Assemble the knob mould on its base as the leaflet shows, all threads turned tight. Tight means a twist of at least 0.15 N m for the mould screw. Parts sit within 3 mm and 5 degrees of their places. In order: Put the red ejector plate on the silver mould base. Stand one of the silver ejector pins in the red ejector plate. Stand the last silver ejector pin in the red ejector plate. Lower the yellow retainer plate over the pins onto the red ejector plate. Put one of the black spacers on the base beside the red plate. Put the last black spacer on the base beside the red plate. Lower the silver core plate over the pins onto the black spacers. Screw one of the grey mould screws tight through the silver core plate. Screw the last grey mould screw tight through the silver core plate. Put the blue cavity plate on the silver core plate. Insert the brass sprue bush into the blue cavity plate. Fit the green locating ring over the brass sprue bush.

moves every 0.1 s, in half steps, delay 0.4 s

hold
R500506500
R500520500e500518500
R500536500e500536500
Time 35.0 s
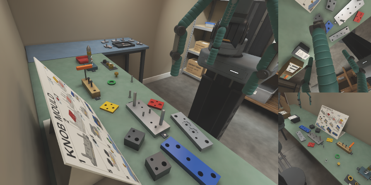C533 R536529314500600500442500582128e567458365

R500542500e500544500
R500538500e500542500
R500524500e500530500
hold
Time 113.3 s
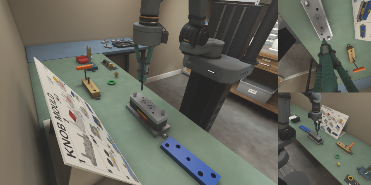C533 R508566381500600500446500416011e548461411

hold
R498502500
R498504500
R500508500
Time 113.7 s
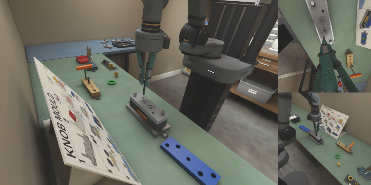C533 R510570380500600500453500412011e547461410

R500510500
R500510500
R500510500
R500510500501500502500
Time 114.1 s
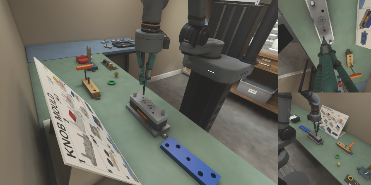C533 R509571380500600500453500412011e546461410

R500510500
R500510500
R500510500
R500510500
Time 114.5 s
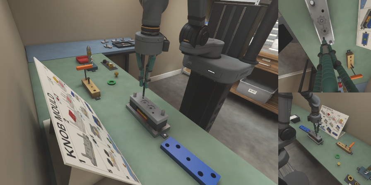C533 R510573380500600500453500412011e545462409

R500510500
R500510500
R500512500
R500512500
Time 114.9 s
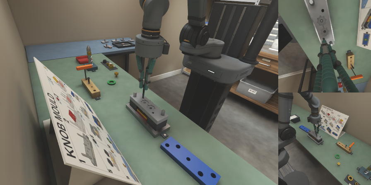C533 R509575380499600501453500412011e545462407

R500510500
R500510500
R500510500
R500510500
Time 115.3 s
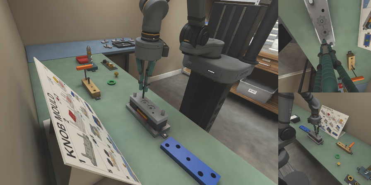C533 R510578380499600501453500412011e543463406

R500510500
R500512500
R500512500
R500510500
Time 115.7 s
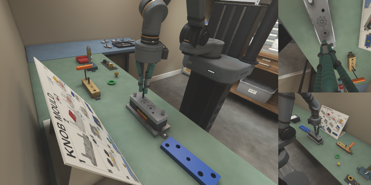C533 R509580380499600501453500412011e542464405

R500510500
R500510500
R500512500
R500512500
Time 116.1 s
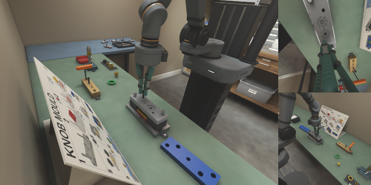C533 R510583380499600501453500412011e541464404

R500510500
R500510500
R500510500
R500510500
